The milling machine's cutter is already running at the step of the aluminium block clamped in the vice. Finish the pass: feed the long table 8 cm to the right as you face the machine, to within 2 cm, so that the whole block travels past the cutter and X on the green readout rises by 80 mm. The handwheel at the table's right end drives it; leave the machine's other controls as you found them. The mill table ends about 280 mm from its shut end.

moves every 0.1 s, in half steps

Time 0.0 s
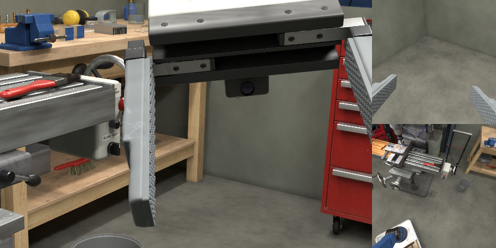C515 R516529328505550413401513502128

R503496500
hold
hold
R501498498
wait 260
R496496529504502511500
R488496560506504524500
R478496590510508535500
R471496607513508540500
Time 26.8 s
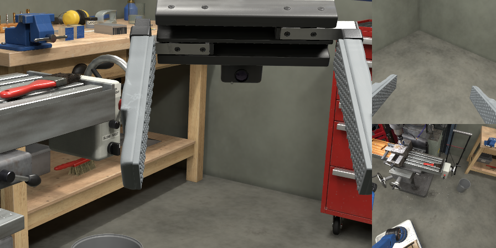C515 R513529339494553415400498506128

R471494620516508543500
R468494626517508544500
R468496629522510545500
R467496630525510545500
R470496630530512545500
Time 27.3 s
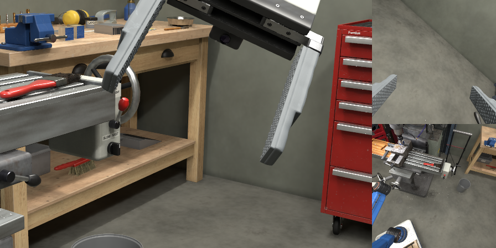C515 R504528373465558426410458509128

R472500631536512541500
R473502630541514538500
R471502628545514534500
R474504628550516530500
R477504631554518526500
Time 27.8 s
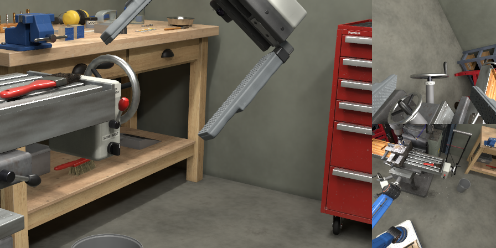C515 R497529407438563454430429497128

R483504630560518520500
R486504630562518514500
R490504631563516509500
R497504632564516505500
R503506632564516499500
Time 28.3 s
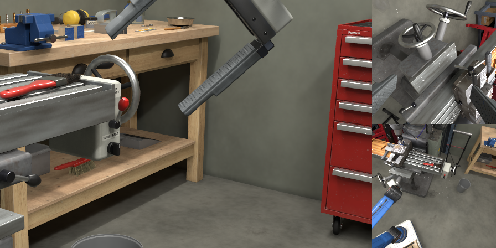C515 R493531441427568498436431467128

R508510628563514494500
R512514627561512487500
R515516624560510483500
R516518622559508477500
R516518619559508474500
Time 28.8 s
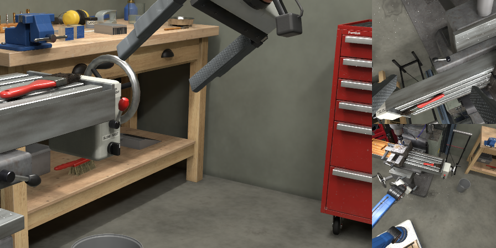C515 R496536474437566540426465443128

R516516617558506473500
R517516615557504470500
R516516614556502469500
R515512611556500469500
R517514609553496469500
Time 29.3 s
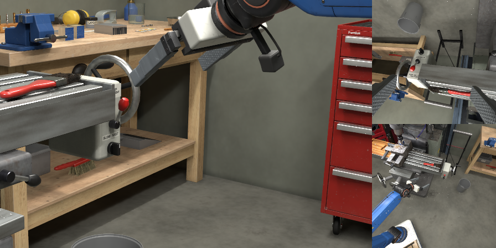C515 R499541504454552571423516438128

R517514609549494468500
R517516609543492468500
R517516609540488469500
R518516608537484469500
R514518607533480468500
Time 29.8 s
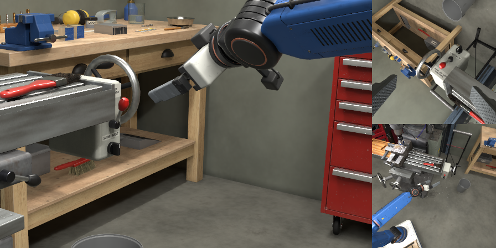C515 R502546533458535584440559445128

R512516605529478469500
R509512603529476472500
R507504599529474472500
R506500597529474475500
R503498595528472477500
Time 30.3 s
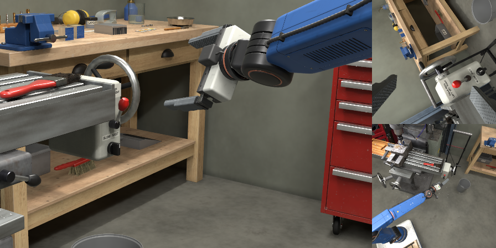C515 R503552560447526581471584454128

R497500592524470478500
R494502590521466479500
R494504590518462479500
R494506590515460479500
R495508588513458479500
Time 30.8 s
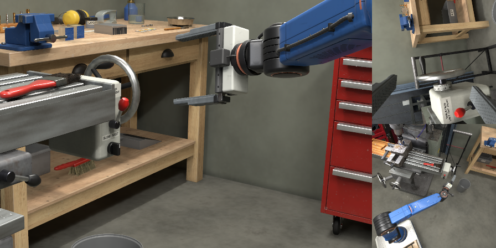C515 R501554584428526564503594466128

R494508584513458479500
R496508578511460481500
R495506564510466482500
R494504550509474487500
R496498529505484494500
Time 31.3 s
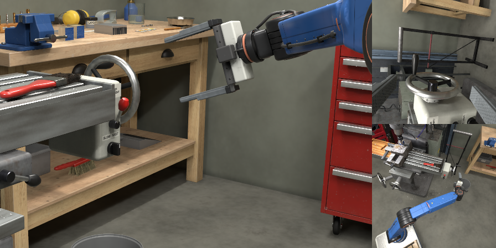C515 R499557603416536541530593480128

hold
hold
hold
hold
R501496498
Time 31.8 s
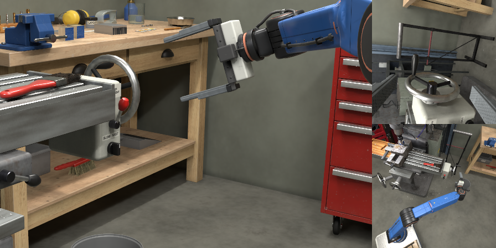C515 R499558604415536539531593481128

R501494498
R503492497
hold
hold
hold
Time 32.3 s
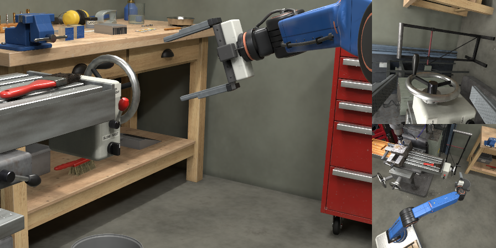C515 R499557604415536539531593481128

hold
hold
hold
hold
hold
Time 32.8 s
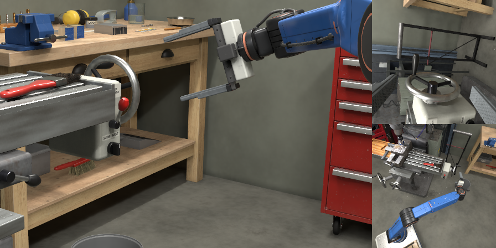C515 R499557604415536539531593481128

hold
hold
hold
hold
hold
